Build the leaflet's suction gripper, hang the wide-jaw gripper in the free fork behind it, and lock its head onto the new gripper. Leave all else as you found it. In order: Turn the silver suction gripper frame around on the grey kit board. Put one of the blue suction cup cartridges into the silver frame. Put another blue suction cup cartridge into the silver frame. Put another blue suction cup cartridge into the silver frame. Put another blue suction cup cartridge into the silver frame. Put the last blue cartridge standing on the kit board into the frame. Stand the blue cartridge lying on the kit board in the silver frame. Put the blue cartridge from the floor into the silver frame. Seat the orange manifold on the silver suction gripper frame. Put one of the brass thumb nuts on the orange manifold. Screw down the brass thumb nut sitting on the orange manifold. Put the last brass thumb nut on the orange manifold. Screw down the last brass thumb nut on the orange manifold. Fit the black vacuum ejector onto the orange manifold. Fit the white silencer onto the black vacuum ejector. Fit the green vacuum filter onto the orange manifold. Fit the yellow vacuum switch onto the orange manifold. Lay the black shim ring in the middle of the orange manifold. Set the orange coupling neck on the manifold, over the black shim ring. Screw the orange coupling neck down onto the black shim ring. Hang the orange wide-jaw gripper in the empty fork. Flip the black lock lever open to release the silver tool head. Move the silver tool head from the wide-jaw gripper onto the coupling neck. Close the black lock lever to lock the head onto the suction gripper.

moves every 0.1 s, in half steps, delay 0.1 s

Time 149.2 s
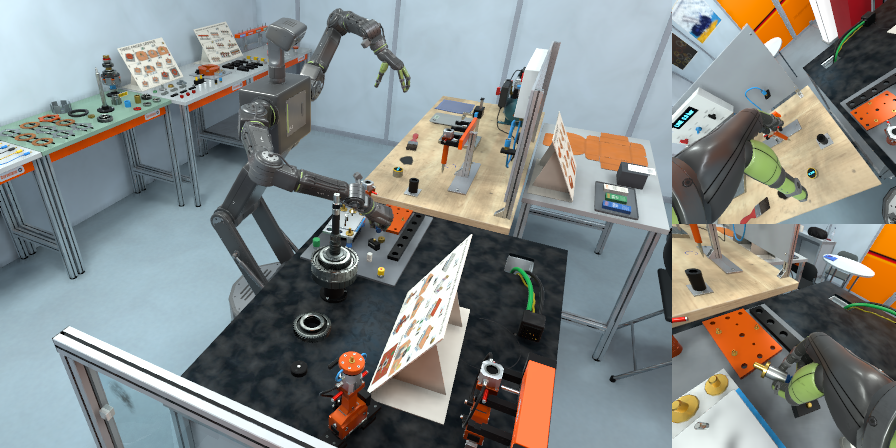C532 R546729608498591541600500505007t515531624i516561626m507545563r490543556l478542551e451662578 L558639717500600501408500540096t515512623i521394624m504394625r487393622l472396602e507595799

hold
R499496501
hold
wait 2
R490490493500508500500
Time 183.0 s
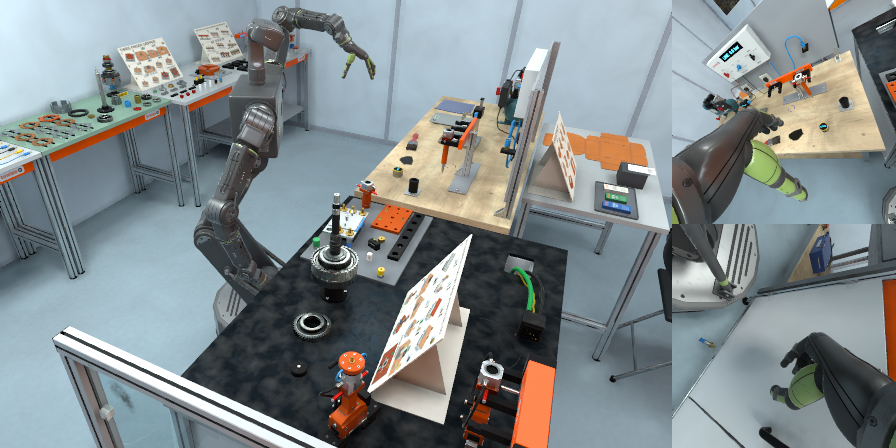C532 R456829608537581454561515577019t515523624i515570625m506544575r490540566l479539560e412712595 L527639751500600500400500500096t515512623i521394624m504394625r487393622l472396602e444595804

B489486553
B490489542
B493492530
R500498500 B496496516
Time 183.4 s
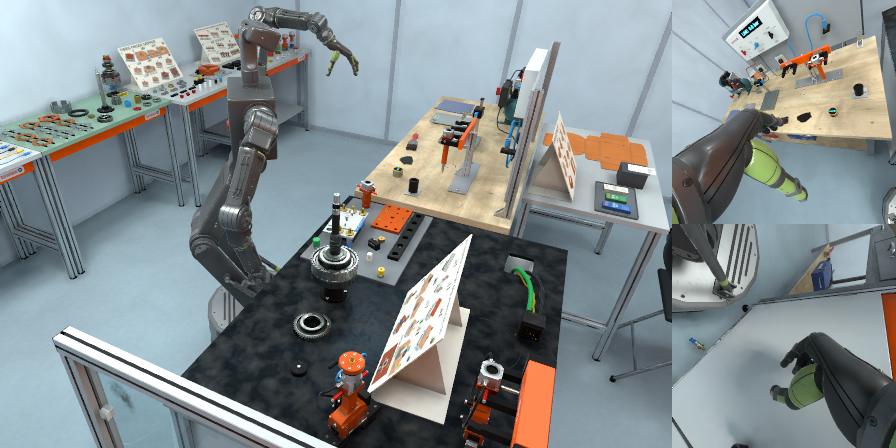C532 R467829607545581462546515588019t515523624i515570625m506544575r490540566l479539560e424712587 L510639761500600501402500481096t515512623i521394624m504394625r487393622l472396602e422595799

hold
hold
hold
hold
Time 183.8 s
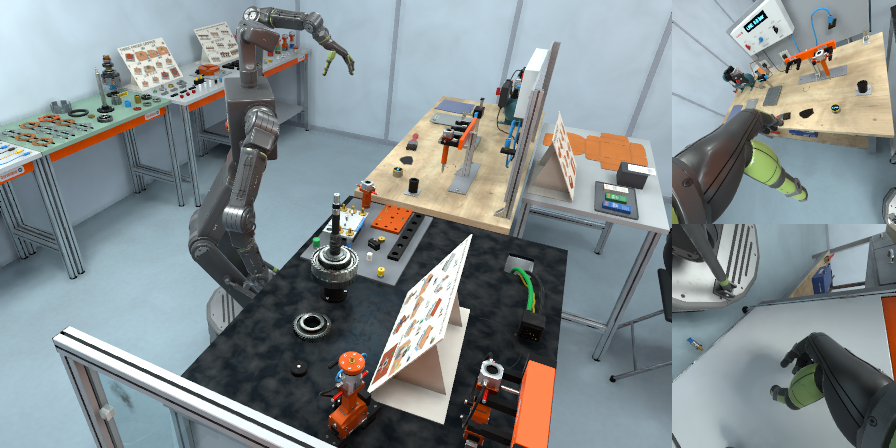C532 R469829607546581464543515589019t515523624i515570625m506544575r490540566l479539560e426712586 L507639762500600501402500478096t515512623i521394624m504394625r487393622l472396602e418595798

hold
hold
R500500500 L500500500
R500504500 L501504501
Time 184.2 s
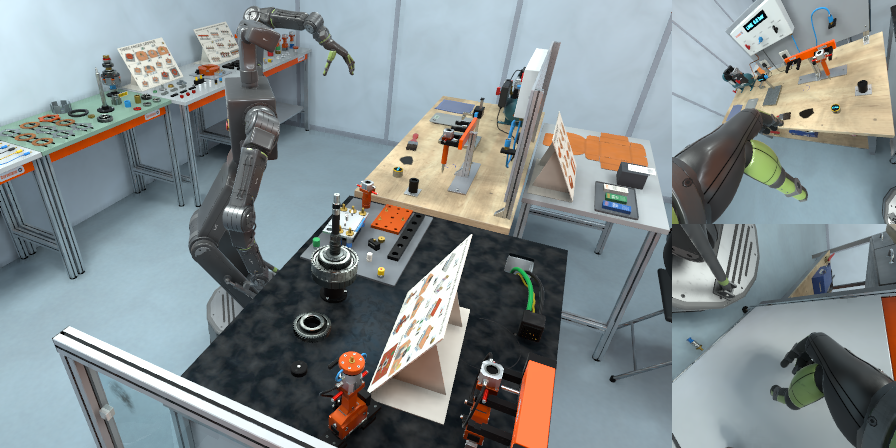C532 R468829607546581463543515589019t515523624i515570625m506544575r490540566l479539560e426712586 L507639762500600501402500478096t515512623i521394624m504394625r487393622l472396602e418595798

R501510501e500512500 L501512501e500512500
R501518501e497520497 L501518501e500522500
R500524500e497526497 L500524500e500528500
R499528499e500530497 L500528500e500532500
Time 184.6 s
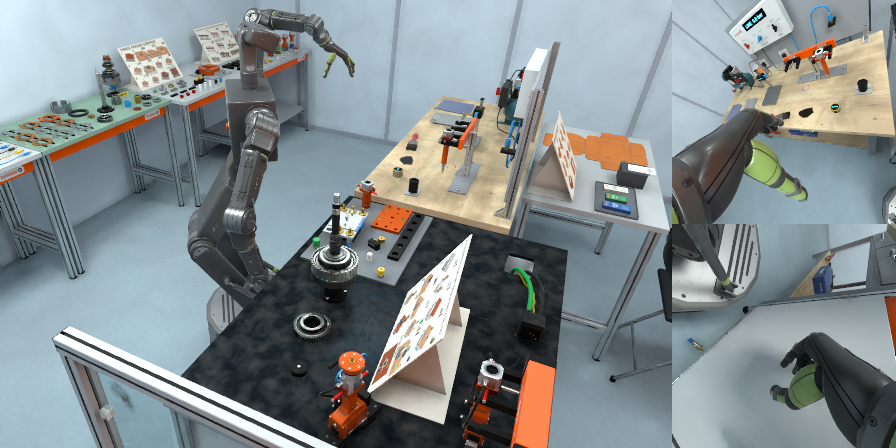C532 R469831607546581463543515589019t515523624i515570625m506544575r490540566l479539560e426715586 L507642763500600501402500478096t515512623i521394624m504394625r487393622l472396602e418598798

R500536500e500536497 L500536500e500538500
R503542500e500544500 L501542501e500542500
R501546501e501548504 L501548501e500544500
R500552500e506550509 L501554501e500544503
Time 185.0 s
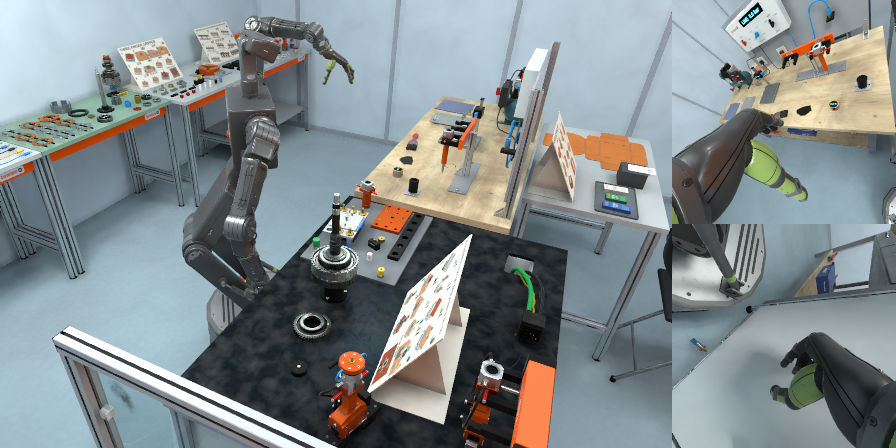C532 R469839607546581464543515589019t515523624i515570625m506544575r490540566l479539560e426723586 L507649762500600501402500478096t515512623i521394624m504394625r487393622l472396602e418606798

R500550500e504548507 L501550501e500544503
R500542500e501542501 L501542501e500542500
R500538500e499540499 L500538500e500540500
R500538500e499540499 L500538500e500540500
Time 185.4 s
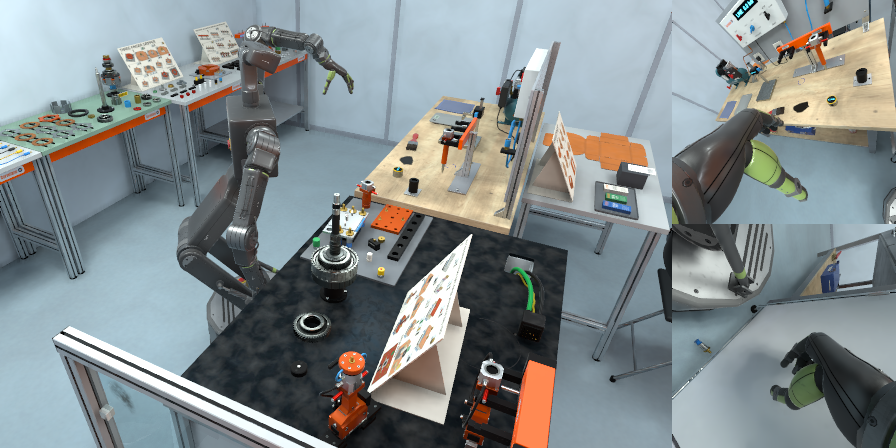C532 R469850607546581464543515589019t515523624i515570625m506544575r490540566l479539560e427733588 L507660763500600501402500478096t515512623i521394624m504394625r487393622l472396602e418615799

R500540500e500542500 L503540500e500540500
R500538500e500540497 L503540500e500540500
R500540500e500540500 L501540501e500542500
R500540500e499540499 L501540501e500542500
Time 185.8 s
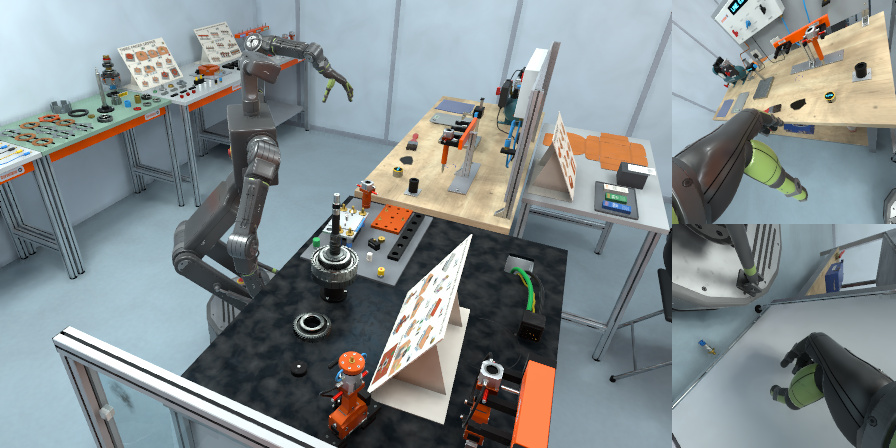C532 R468859607546581464543515589019t515523624i515570625m506544575r490540566l479539560e427742588 L507669762500600501402500478096t515512623i521394624m504394625r487393622l472396602e418624798

R501542501e500542500 L501542501e500542500
R501540499e499540499 L501540501e500542500
R500542500e500542500 L503542500e500542500
R500540500e500542500 L503542500e500542500
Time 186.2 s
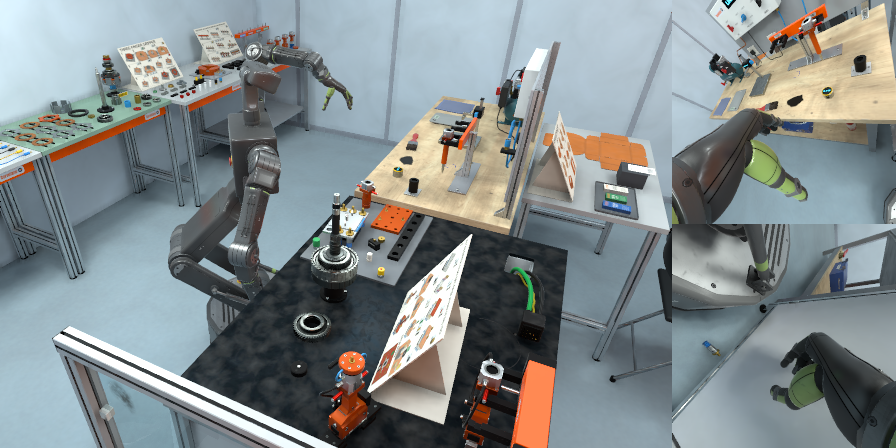C532 R468868607546581464543515589019t515523624i515570625m506544575r490540566l479539560e427751588 L507678763500600501402500478096t515512623i521394624m504394625r487393622l472396602e418633799

R503538500e500540500 L503540500e500540500
R501538501e500538500 L503538503e500540500
R500538500e500540500 L503540503e500540500
R500538500e500540500 L501540501e500540500
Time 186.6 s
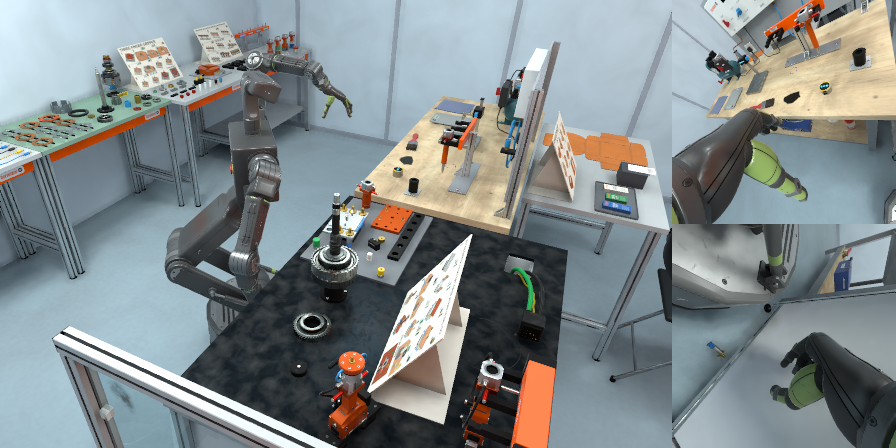C532 R469876607546581464543515589019t515523624i515570625m506544575r490540566l479539560e427760588 L507686762500600501402500478096t515512623i521394624m504394625r487393622l472396602e418642799

R500538500e500540500 L503540500e500540500
R500538500e500540500 L503538500e500540500
R500538500e500540500 L503538500e499540499
R500542500e501542501 L501542501e499540499
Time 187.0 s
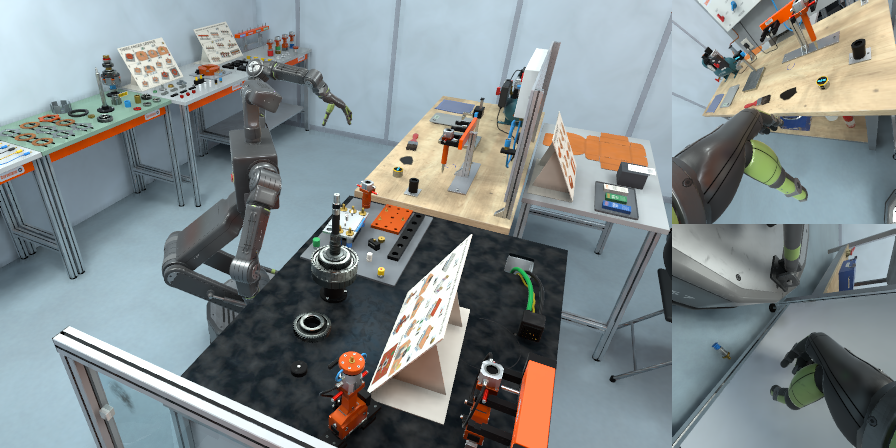C532 R468885607546581464543515589019t515523624i515570625m506544575r490540566l479539560e427768588 L507695762500600501402500478096t515512623i521394624m504394625r487393622l472396602e418650799

R501540501e500542500 L501542501e500542500
R501538501e499540499 L501540501e500542500
R500540500e500540500 L503540500e500542500
R501540499e500540500 L503538500e500540500
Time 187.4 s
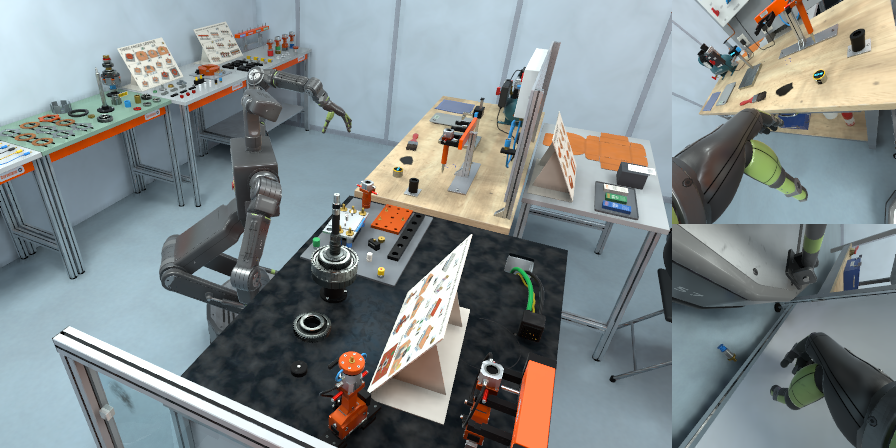C532 R468893607546581464543515589019t515523624i515570625m506544575r490540566l479539560e427777587 L507703762500600501402500478096t515512623i521394624m504394625r487393622l472396602e418659799

R501540501e500540500 L501540501e500540500
R500540500e500540500 L501542501e497540500
R500540500e500540500 L501542501e500540500
R500540500e500540500 L503540500e500540500
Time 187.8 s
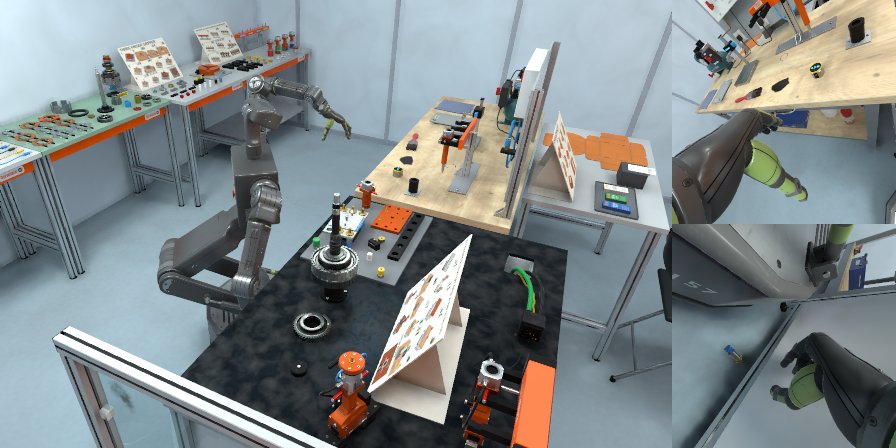C532 R468903607546581464543515589019t515523624i515570625m506544575r490540566l479539560e427786588 L507713763500600501402500478096t515512623i521394624m504394625r487393622l472396602e418668798

R501538501e499540499 L503538500e500540500
R501538501e499540499 L501540501e500542500
R500540500e499540499 L501540501e499542501
R499540499e500542500 L501542501e500542500
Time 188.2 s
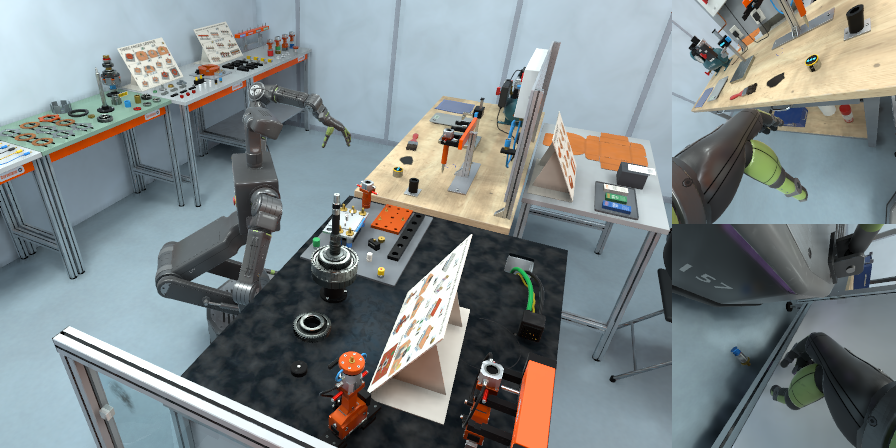C532 R469912607546581464543515589019t515523624i515570625m506544575r490540566l479539560e427795588 L507722762500600501402500478096t515512623i521394624m504394625r487393622l472396602e418677798

R500540500e500540500 L503540500e499540499
R500540500e501540499 L503540500e499540499
R501538499e500540497 L501540501e497542500
R501534499e496536496 L501536501e497542500
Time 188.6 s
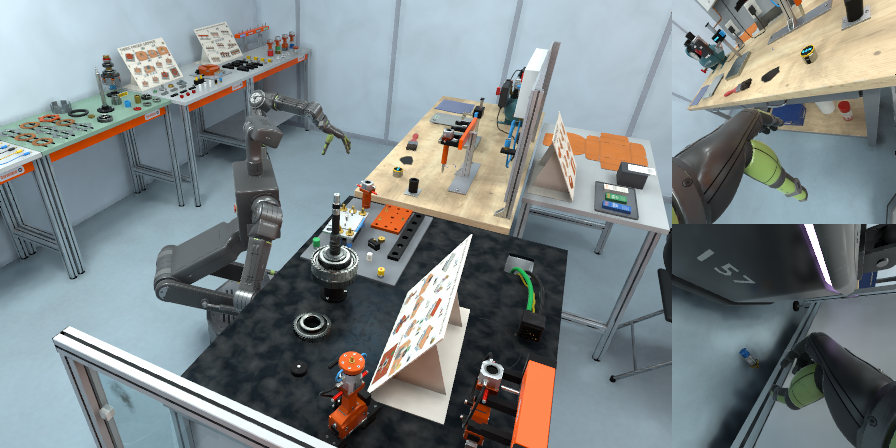C532 R468921607546581463543515589019t515523624i515570625m506544575r490540566l479539560e427804587 L507731762500600501402500478096t515512623i521394624m504394625r487393622l472396602e418686798

R500530500e493534493 L501530501e499540499
R500524500e496526493 L503524500e499532499
R501516501e500518497 L503518500e500520500
R501510501e500510500 L501510501e499510501
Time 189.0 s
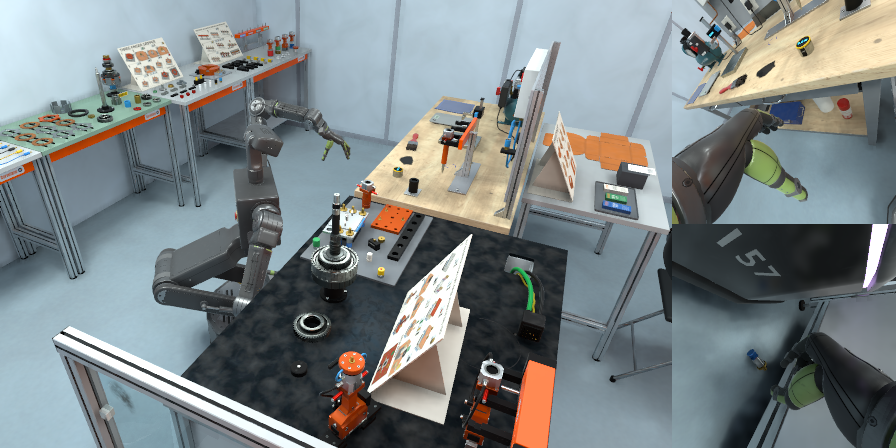C532 R468928607546581463543515589019t515523624i515570625m506544575r490540566l479539560e426811586 L507737763500600501402500478096t515512623i521394624m504394625r487393622l472396602e418694798

L501506501
hold
hold
hold
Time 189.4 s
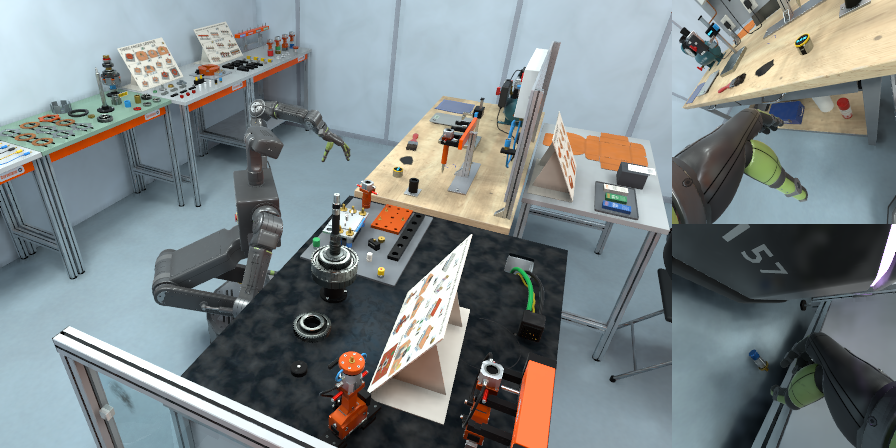C532 R469929607546581463543515589019t515523624i515570625m506544575r490540566l479539560e426812586 L507739762500600501402500478096t515512623i521394624m504394625r487393622l472396602e418695798

R499504501 L501506501
R499518501e501520501 L501520501e499518501
R500536500e501536501 L501536501e499536501
R501546499e501546501 L501546501e500544500
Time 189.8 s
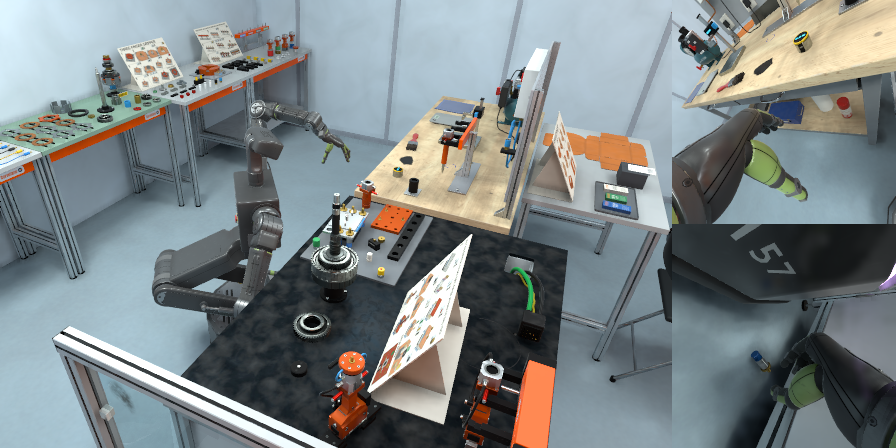C532 R468932607546581464543515589019t515523624i515570625m506544575r490540566l479539560e426814587 L507742763500600501402500478096t515512623i521394624m504394625r487393622l472396602e418697798

R501542499e501544501 L503544500e500542500
R500534500e496536496 L503534500e499540499
R500518500e494520494 L501518499e499526499
L500504500
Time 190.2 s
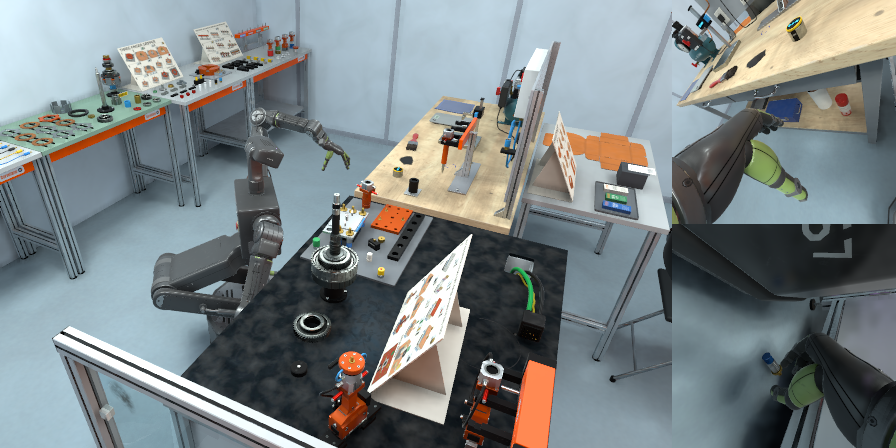C532 R468941607546581463543515589019t515523624i515570625m506544575r490540566l479539560e426823587 L507750763500600501402500478096t515512623i521394624m504394625r487393622l472396602e418706798

L501500501
hold
hold
R513506507504498499500t500498500i499502500
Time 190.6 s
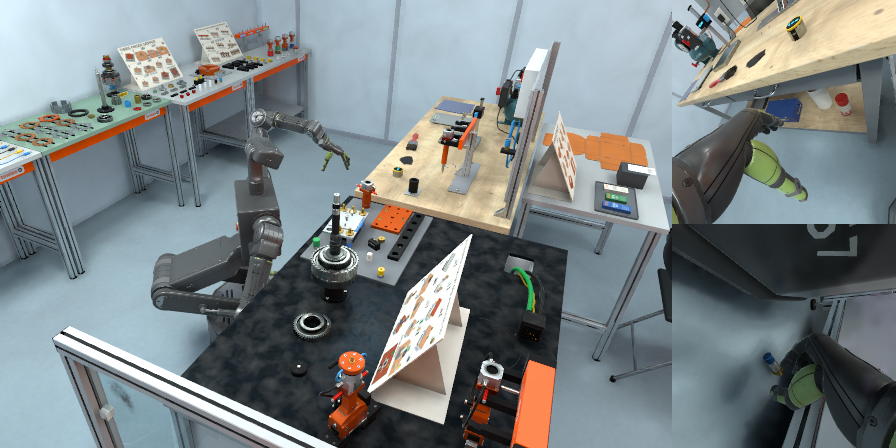C532 R469940607546581463543515589019t515523624i515570625m506544575r490540566l479539560e426824586 L507750763500600501402500478096t515512623i521394624m504394625r487393622l472396602e418707798

R525514514506498497500
R532518516507496496500i500502500
R531518517509496497500
R530518513507498499500
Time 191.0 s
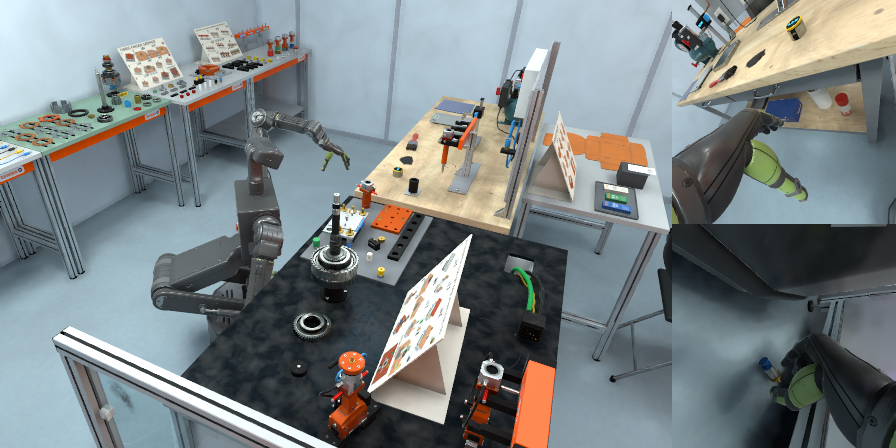C532 R474944610549581468541510590021t515521624i515572625m506544575r490540566l479539560e430827589 L507751763500600501402500478096t515512623i521394624m504394625r487393622l472396602e418707798

R524520507504498499500
R517522500
R513522496
hold
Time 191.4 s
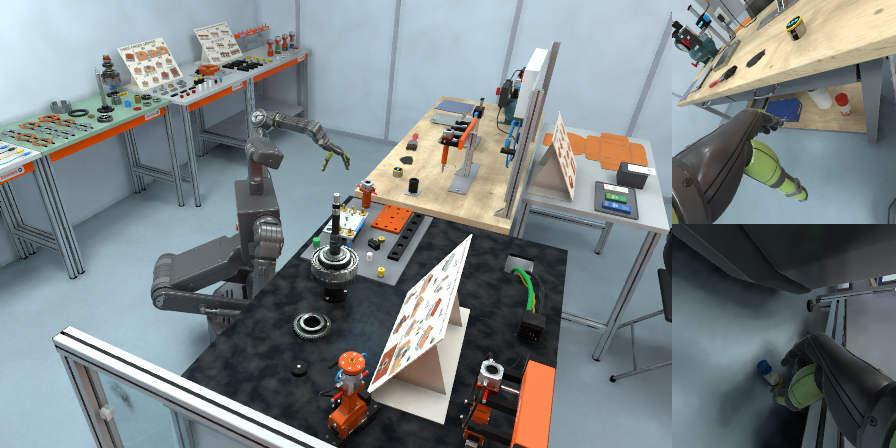C532 R478948611550582471540507591022t515521624i515572625m506544575r490540566l479539560e437831594 L507751763500600501402500478096t515512623i521394624m504394625r487393622l472396602e418707798

R503504500
R500500500
hold
hold
hold
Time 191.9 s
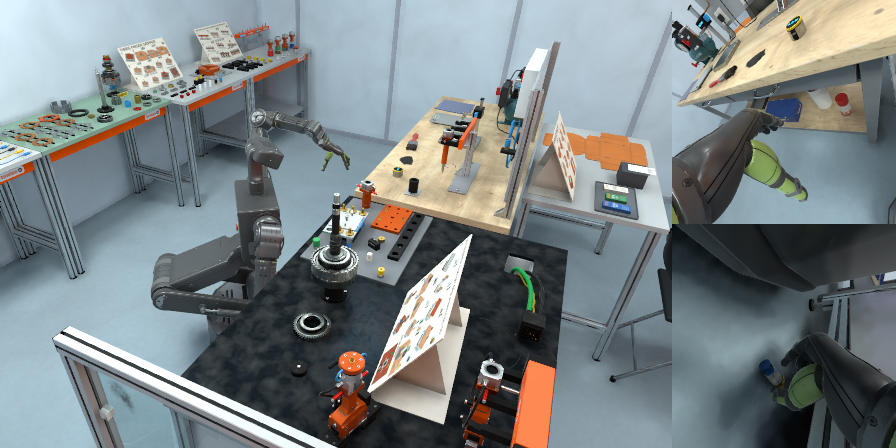C532 R479949611550582471540507591022t515521624i515572625m506544575r490540566l479539560e438833596 L507751763500600501402500478096t515512623i521394624m504394625r487393622l472396602e418707798

hold
R503506500t501504500i500497500m500500499
R506512497t501509499i501493499m500500498r500500498l500500498
R507514499t501504500i500497500m500499500r499500500l500500499
R506514497t500498500i499501500m500500501r500500501
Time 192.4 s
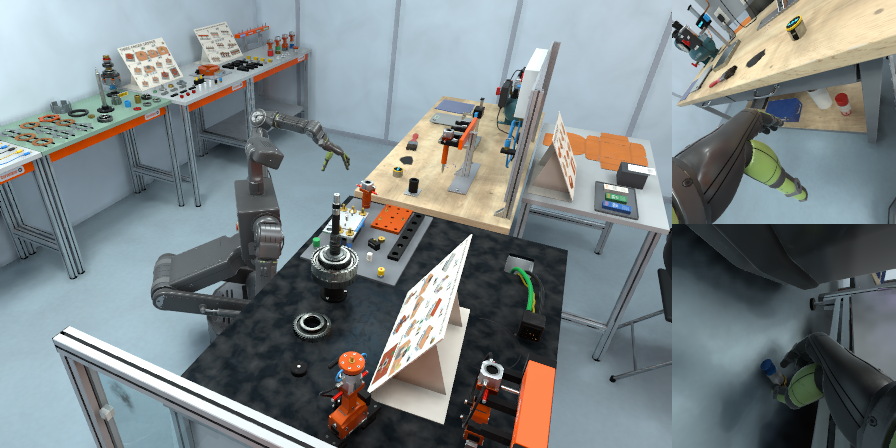C532 R480951611550582471540507591014t515527624i516568625m506544573r490540565l479539559e439834598 L507751763500600501402500478096t515512623i521394624m504394625r487393622l472396602e418707798

R507514499m500500501l500500501
R506514497
hold
hold
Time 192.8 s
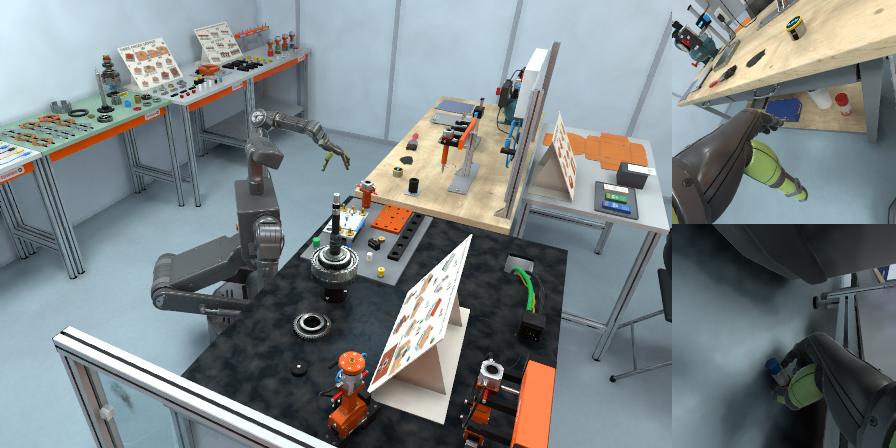C532 R481954611550582471540507591018t515523624i515570625m506544574r490540566l478539560e442837604 L507751763500600501402500478096t515512623i521394624m504394625r487393622l472396602e418707798

R500500500
hold
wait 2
Rt500505500i500496500
hold
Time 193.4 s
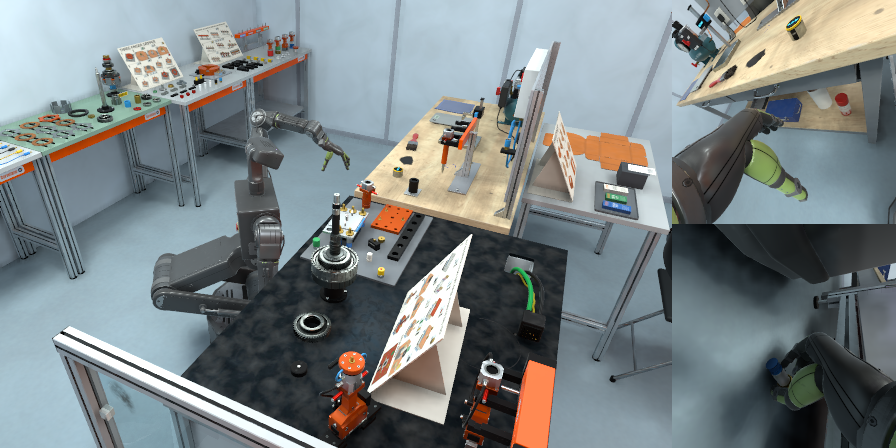C532 R481954611550582471540507591018t515523624i515570625m506544574r490540566l478539560e442837605 L507751763500600501402500478096t515512623i521394624m504394625r487393622l472396602e418707798

Rt500505500i500496500
Rt500504500i500495500
Rt500504500
Rt500504500i501495500
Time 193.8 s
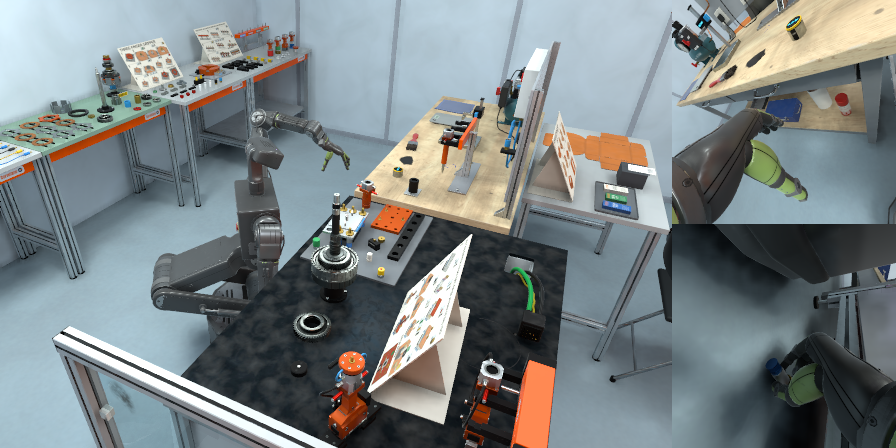C532 R481954611550582471540507591010t515530624i515565625m506544574r490540566l478539560e442837605 L507751763500600501402500478096t515512623i521394624m504394625r487393622l472396602e418707798

Rt500504500i500499500
Rt500505498i501494498m500500499r500500499
Rt501511496i502488496m500500497r500500497l501500497
Rt502516495i503482494
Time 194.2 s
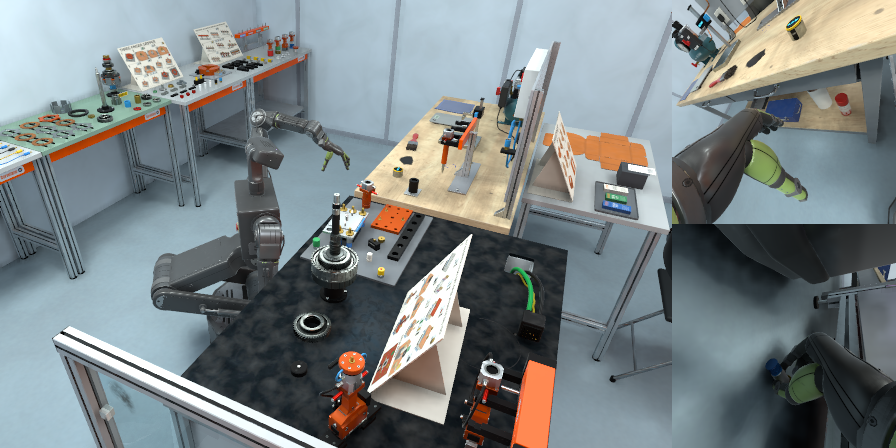C532 R481954611550582471540507591007t515531624i516563625m506544574r490540566l478539560e442837604 L507751763500600501402500478096t515512623i521394624m504394625r487393622l472396602e418707798

Ri502484495m500500497r500500497
Rm500500497r500500497l501500498
Rt502516495m500500497r500500497l501500498
Rm500500497r500500497l500500498
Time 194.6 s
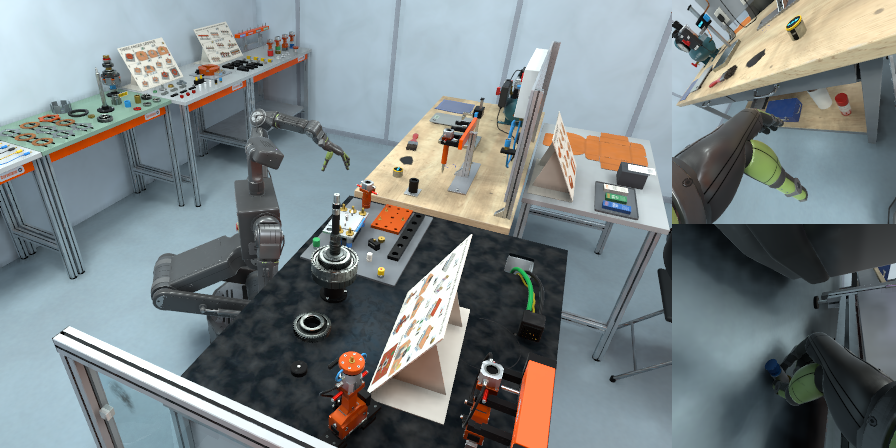C532 R481954611550582471540507591006t515532624i515562625m506544570r490540562l479539556e442837605 L507751763500600501402500478096t515512623i521394624m504394625r487393622l472396602e418707798

Rm500500497r500500497l500500498
R499494501
R494484503m500500497r500501497l500501498
R482474501
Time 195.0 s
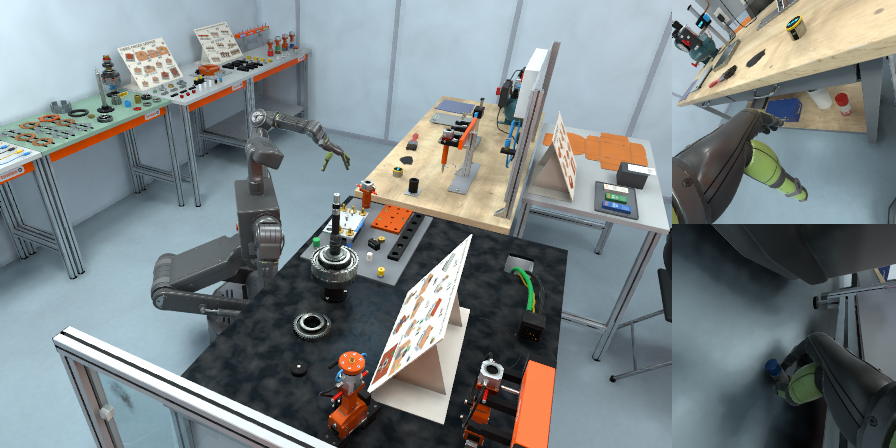C532 R481953611550582471540507591006t515532624i515562625m507544566r490540559l479539554e442837604 L507751763500600501402500478096t515512623i521394624m504394625r487393622l472396602e418707798

R469468497m500500497l500501498
R452456494m500501498r499501499l500501499
R437442489
R432430485e450438431
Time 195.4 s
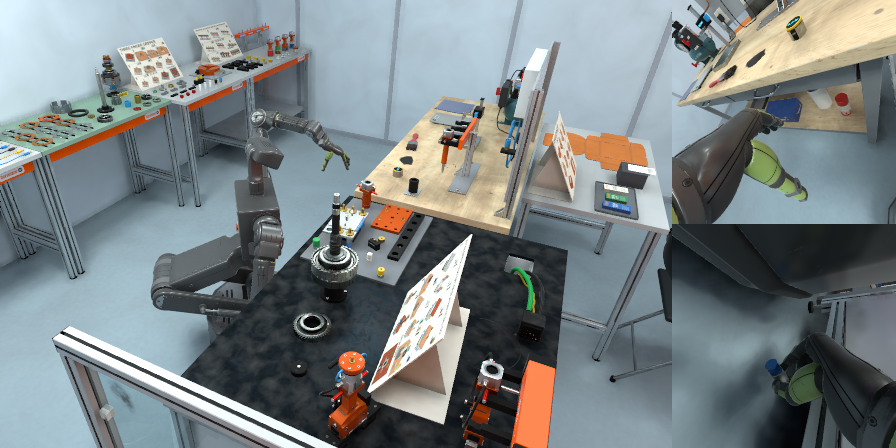C532 R474947610550582471541508591006t515532624i515562625m507544563r490541557l478541552e434830593 L507751763500600501402500478096t515512623i521394624m504394625r487393622l472396602e418707798

R441420482503500500500r500502499l500501499
R454424484
R468442487
R482464493
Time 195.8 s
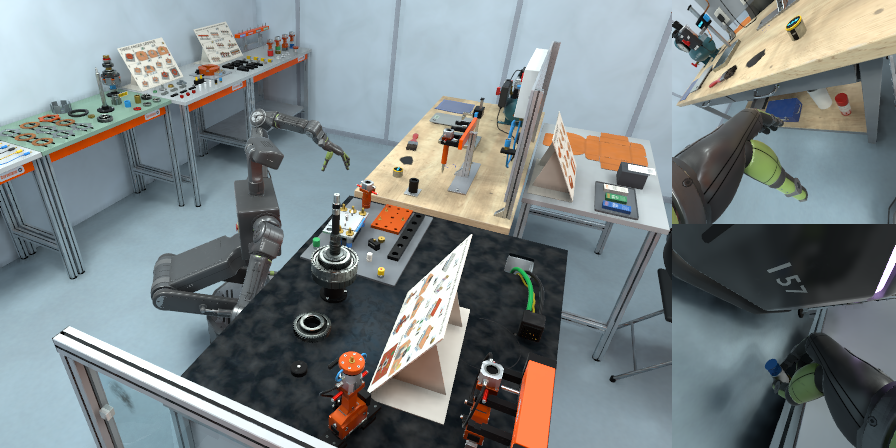C532 R461930607550582472541507591006t515532624i515562625m507545563r490543556l478542551e424816579 L507751762500600501402500478096t515512623i521394624m504394625r487393622l472396602e418707798

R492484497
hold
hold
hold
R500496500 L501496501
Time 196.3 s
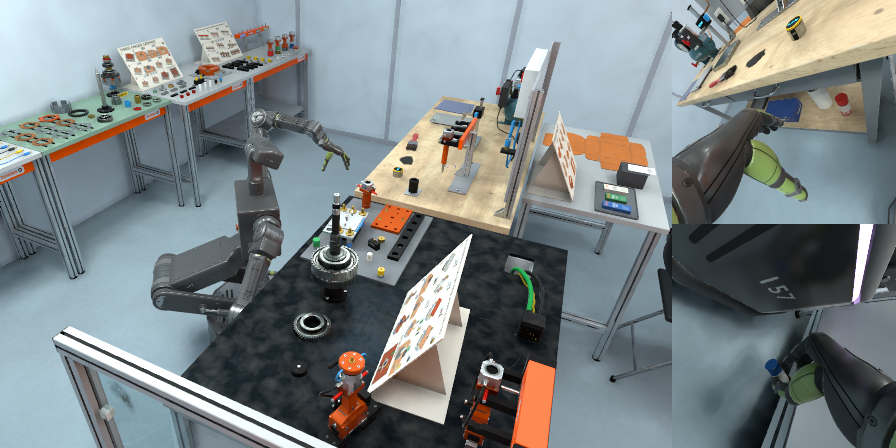C532 R459927606550582472541507591006t515532624i515562625m507545563r490543556l478542551e423812576 L507751762500600501402500478096t515512623i521394624m504394625r487393622l472396602e418707798

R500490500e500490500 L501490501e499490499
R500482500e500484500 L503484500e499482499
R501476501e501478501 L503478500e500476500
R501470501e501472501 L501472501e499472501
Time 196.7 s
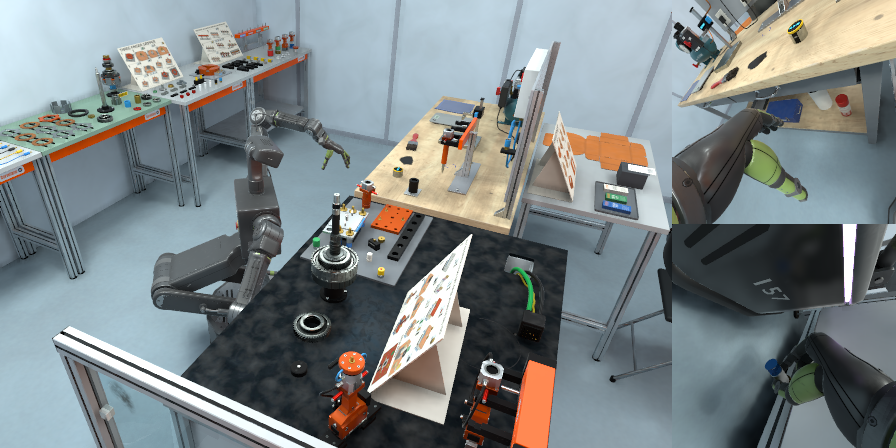C532 R459924606550582472541507591006t515532624i515562625m507545563r490543556l478542551e423810576 L507748762500600501402500478096t515512623i521394624m504394625r487393622l472396602e418705798

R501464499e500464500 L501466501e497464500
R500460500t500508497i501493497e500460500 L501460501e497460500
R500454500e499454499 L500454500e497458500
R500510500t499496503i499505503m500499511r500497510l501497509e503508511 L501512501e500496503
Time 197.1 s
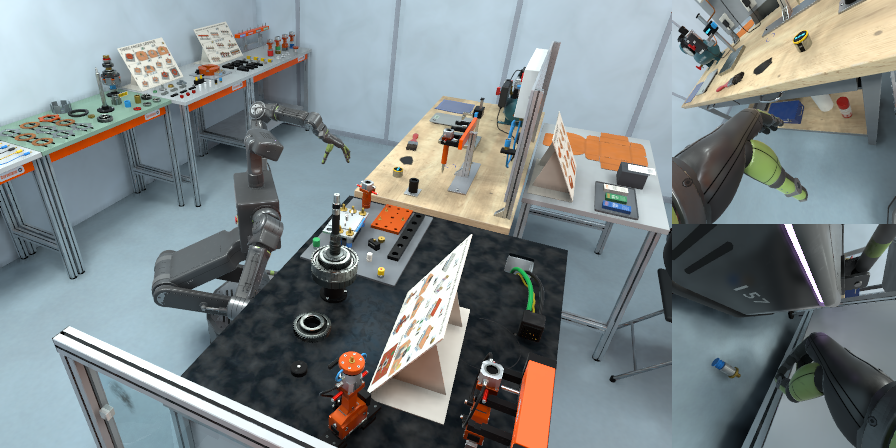C532 R459916606550582472541507591000t516542621i517552622m507545563r490543556l478542551e423802576 L507740762500600501402500478096t515512623i521394624m504394625r487393622l472396602e418698798

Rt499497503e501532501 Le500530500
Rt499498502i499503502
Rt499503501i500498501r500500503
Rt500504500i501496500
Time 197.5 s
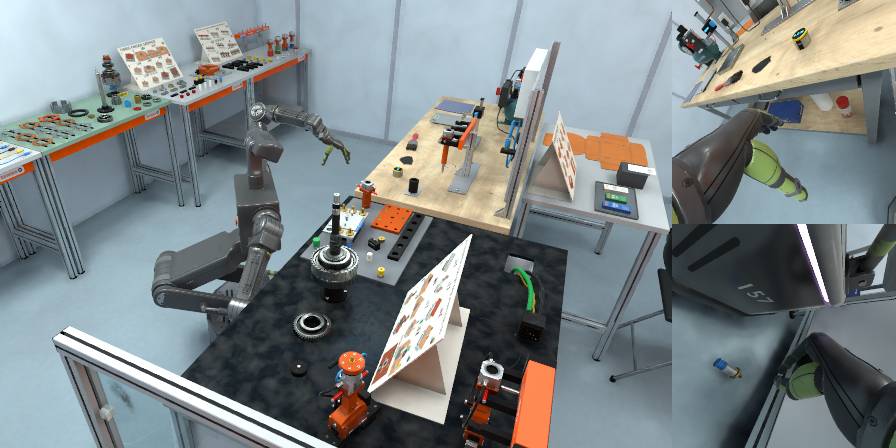C532 R459919606550582472541507591000t515539624i516557625m507544574r490540565l479539559e423804576 L507743763500600501402500478096t515512623i521394624m504394625r487393622l472396602e418699798

R503502500t500504500i501495500 L503504500
R501512501t501504499i501496499e499514501 L501514501e500512500
R501526501t501510496i501490496m500500498r500500498l500500498e497528500 L501528501e497530500
R500534500t501508497i501493497m500500497r500500497l501500497e499536499 L501536501e497540500
